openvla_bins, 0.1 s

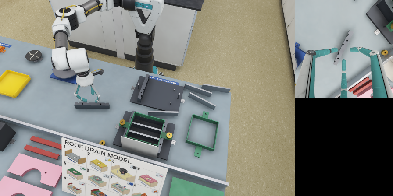R -297 -1 1079, -5 56 83, -6 83 -56, 48, tips 0 -30 199, 26 15 200, -26 15 199. Base. Camera 1861, 5 -56 -83

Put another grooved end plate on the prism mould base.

126 132 133 128 128 126 70 128 128 128 128 128 128 128 128 128 128 128 128
